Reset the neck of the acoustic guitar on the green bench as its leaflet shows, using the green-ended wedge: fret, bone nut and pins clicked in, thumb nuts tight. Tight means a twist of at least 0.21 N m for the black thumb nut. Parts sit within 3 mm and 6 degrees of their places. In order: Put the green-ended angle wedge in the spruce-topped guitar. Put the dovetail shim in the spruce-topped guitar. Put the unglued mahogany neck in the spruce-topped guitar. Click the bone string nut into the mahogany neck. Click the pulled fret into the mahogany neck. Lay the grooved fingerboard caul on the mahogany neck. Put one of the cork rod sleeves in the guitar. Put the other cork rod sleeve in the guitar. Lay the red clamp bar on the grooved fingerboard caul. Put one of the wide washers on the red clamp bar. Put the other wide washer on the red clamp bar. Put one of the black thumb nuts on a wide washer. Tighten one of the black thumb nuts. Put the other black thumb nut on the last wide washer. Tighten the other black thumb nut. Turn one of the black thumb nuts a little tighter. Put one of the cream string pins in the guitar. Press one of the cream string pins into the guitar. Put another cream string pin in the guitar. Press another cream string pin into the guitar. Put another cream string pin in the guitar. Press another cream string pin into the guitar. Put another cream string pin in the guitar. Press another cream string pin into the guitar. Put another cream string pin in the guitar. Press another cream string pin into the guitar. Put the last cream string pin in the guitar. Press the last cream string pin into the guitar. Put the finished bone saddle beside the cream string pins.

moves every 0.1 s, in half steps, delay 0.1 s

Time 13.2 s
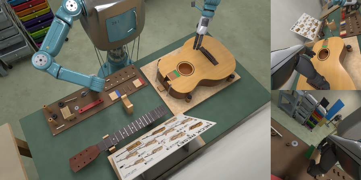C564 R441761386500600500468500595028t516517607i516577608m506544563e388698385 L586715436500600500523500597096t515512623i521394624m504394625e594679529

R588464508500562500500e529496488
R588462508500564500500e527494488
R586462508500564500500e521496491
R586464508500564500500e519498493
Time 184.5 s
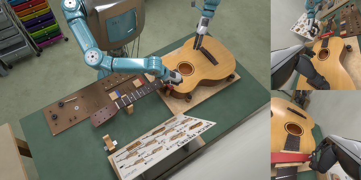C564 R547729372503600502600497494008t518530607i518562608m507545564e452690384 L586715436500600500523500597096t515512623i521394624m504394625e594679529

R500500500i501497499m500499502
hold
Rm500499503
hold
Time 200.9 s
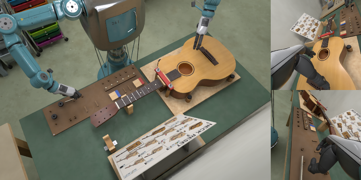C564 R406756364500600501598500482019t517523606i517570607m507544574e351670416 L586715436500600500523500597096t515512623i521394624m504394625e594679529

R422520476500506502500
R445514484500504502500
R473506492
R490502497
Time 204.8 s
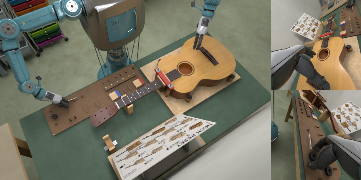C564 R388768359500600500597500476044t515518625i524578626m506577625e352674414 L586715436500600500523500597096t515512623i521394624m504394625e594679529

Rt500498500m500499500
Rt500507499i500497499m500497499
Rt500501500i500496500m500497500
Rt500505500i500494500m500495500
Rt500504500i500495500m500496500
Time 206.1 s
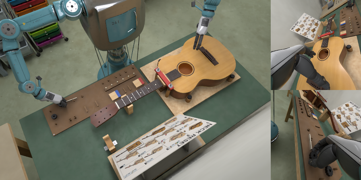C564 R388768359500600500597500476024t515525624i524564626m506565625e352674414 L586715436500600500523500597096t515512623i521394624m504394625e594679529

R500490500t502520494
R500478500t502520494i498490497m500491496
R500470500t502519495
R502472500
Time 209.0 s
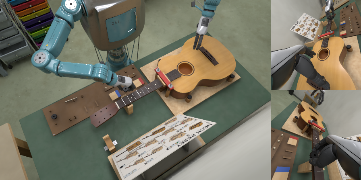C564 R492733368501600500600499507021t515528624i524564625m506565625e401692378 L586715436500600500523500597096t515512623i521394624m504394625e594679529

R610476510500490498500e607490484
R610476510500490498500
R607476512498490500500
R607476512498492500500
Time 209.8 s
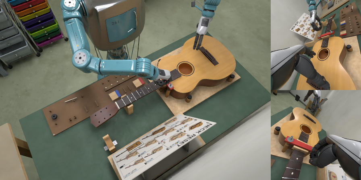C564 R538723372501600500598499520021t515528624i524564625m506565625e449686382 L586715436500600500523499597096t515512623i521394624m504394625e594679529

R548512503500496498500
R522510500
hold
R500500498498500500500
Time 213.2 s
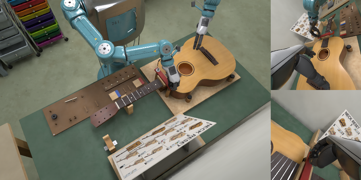C564 R548731373500600499540499408021t515528624i525563625m506565625e464687391 L586715436500600500523500597096t515512623i521394624m504394625e594679529

Rt501508498i499497499m500496499
Rt500499500i500501500m500501500
Rt500499500
Rt500499500i500502500m500502500
Rt500498500i500502500m500502500
Rt500496500i500504500m500504500
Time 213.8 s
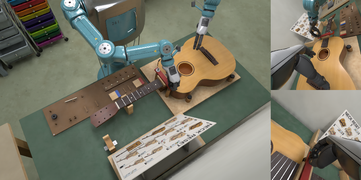C564 R548731373499600499540499408025t515526624i525565625m506568625e464687392 L586715436500600500523500597096t515512623i521394624m504394625e594679529

Rt500490500i500511500m500509500
Rt500490500i499512500m500509500
hold
Rm500503500
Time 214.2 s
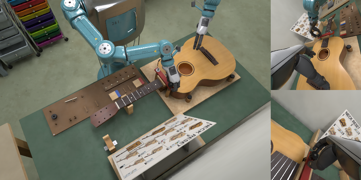C564 R547732373499600499540499408046t514516624i524577625m506577625e464687392 L586715436500600500523500597096t515512623i521394624m504394625e594679529

Rt501499500
hold
R511500493e508484505
R525498484502500498500e517472511
R536496475e528476522
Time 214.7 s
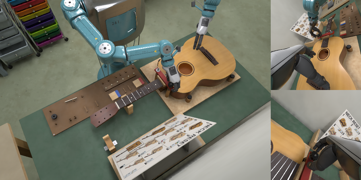C564 R549732372499600499540499408048t515515624i524578625m506578625e466684393 L586715436500600500523500597096t515512623i521394624m504394625e594679529

R536498469502500498500
R523500464
R505500456t500505500
R483500459t498506500
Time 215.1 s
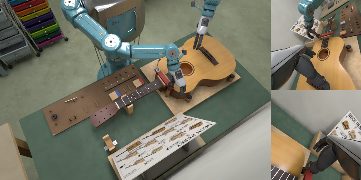C564 R555731366500600501540501408052t518511624i524578625m506578625e472682397 L586715437500600500523500597096t515512623i521394624m504394625e594680529

R464502467
R455504489t492503500
R455504513t491498500
R471504534t493494500
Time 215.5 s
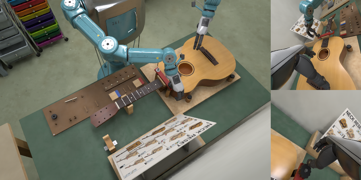C564 R550731361500600500539500408041t518522624i524578625m506578625e466683392 L586715436500600500523500597096t515512623i521394624m504394625e594680529

R493504546t496492500
R515502541t499493500
R532500530t503493501
R541500511t506495501
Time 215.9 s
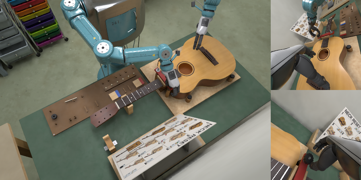C564 R548732369500600500540500408048t506515623i524578625m506578625e465684392 L586715436500600500523500597096t515512623i521394624m504394625e594680529

R543500487t509499501
R528500468t509504501
R509500457t507508500
R485500459t503511500
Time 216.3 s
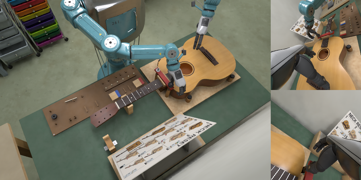C564 R555732366500600501540501409057t517506625i524578625m506578625e472683397 L586715437500600500523500597096t515512623i521394624m504394625e594680529

R466500467t499511499e466496467
R455502485t495508500
R453504509
R468506532t491495501
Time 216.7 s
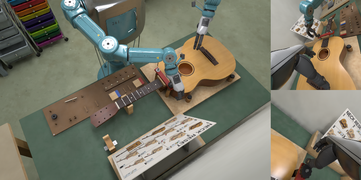C564 R549731361501600500539500408038t523525623i524578625m506578625e464683391 L586715436500600500523500597096t515512623i521394624m504394625e595679529

R489506545t491490501
R515506547t494486501
R535504537t499486501
R545502515t505488501
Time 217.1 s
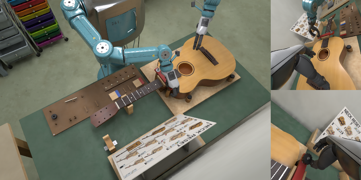C564 R547732368500600500540500408045t505518623i524578625m506578625e465684392 L586715436500600500523500597096t515512623i521394624m504394625e594680529

R545500491t509496501
R530500470t510502501
R509500457t508508501
R485500459t505511501
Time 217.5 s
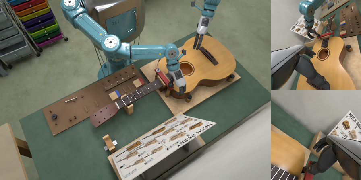C564 R555732366500600501540501409059t516504624i524578625m506578625e472683398 L586715437500600500523500597096t515512623i521394624m504394625e594679529

R464502467t500513500
R455502485t496510500
R452504504t492506500e453502460
R466506528t490497501e466500473
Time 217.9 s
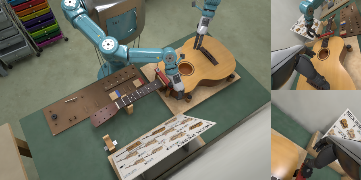C564 R550731362501600500539500408038t527524623i524578625m506578625e464683391 L586715436500600500523500597096t515512623i521394624m504394625e594679529

R487506545t488490501
R512508549t489485501
R535506541t495481501
R545504519t502483501
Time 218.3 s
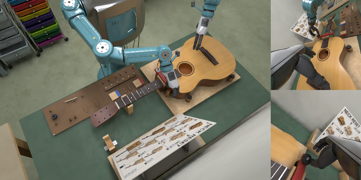C564 R547732367500600500540500408040t504523622i524578625m506578625e465684391 L586715436500600500523500597096t515512623i521394624m504394625e594679529

R548502497t507490501
R532500472t511500502
R511500457t512506501
R485502455t508510501
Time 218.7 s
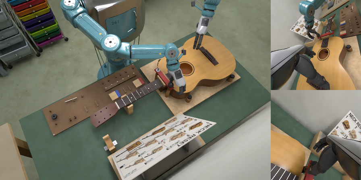C564 R555732367500600501540501409062t513501624i524578625m506578625e472683398 L586715437500600500523500597096t515512623i521394624m504394625e594679529

R465502463t502514500
R455502483t497514500
R450504500t489515500
R459504515t482513500
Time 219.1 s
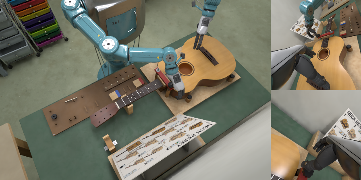C564 R551732364501600501540500408051t535512623i524578625m506578625e465684392 L587715437500600500523500597096t515512623i521394624m504394625e594679530

R474504526t476507501e481498485 L496498498500500500500
R492506529t475508500
R504504530t478507499
R504504524t486507498
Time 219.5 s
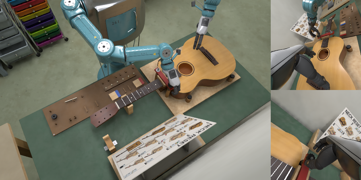C564 R548732370501600500539500408046t516517624i524578625m506578625e464684391 L586715436500600500523500597096t515512623i521394624m504394625e594679529

R495500514t492504499
Rt501498500
R496500500t507494501
Rt508494501
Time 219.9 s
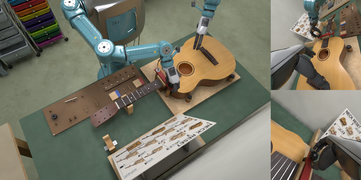C564 R547732373500600500540500408042t508521623i524578625m506578625e463684390 L586715436500600500523500597096t515512623i521394624m504394625e594679529

Rt506496501
hold
R510498495
R525498488
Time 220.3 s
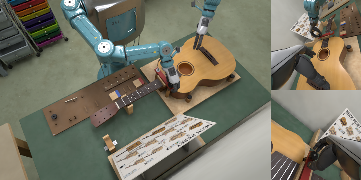C564 R547732373500600500540500408047t515516624i524578625m506578625e464684391 L586715436500600500523500597096t515512623i521394624m504394625e594679529

R536498479
R538500473
R525500464
R505500456
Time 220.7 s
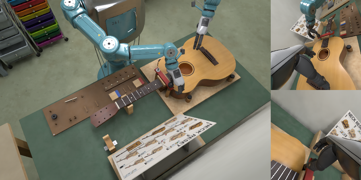C564 R555732368500600501540501408051t516512625i524578625m506578625e472683397 L586715436500600500523500597096t515512623i521394624m504394625e594679529

R485500459t498504499
R466502467t496505499
R455504487t492503499 L498500500
R453504511t491498500
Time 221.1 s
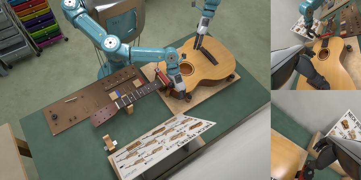C564 R551732361500600500540500408042t520521623i524578625m506578625e467684393 L586715436500600500523500597096t515512623i521394624m504394625e594679529

R469504534t493494501e466502473
R491504545t496492501
R507500547t499493501
R517502545t502494501
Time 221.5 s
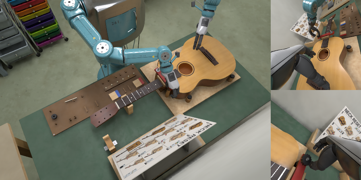C564 R546732367500600500540500408045t509518624i524578625m506578625e463684390 L586715436500600500523500597096t515512623i521394624m504394625e594679529

R512500533t505495501
R497500516t504500500
R490500503t503502500
hold
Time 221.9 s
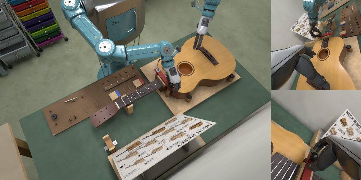C564 R548732373500600500540500408050t513513625i524578625m506578625e463684390 L586715436500600500523500597096t515512623i521394624m504394625e594679529

hold
Rt501501500
hold
R494492498
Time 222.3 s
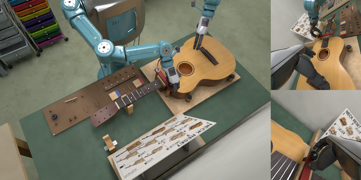C564 R547732373500600500540500408048t515515625i524578625m506578625e463685390 L586715436500600500523500597096t515512623i521394624m504394625e594679529

R484480497500498500500
R457482491500494500500
R425494483500492500500t500501500i500499500m500499500e425498452
R401504477500490500500t500504500e400502447
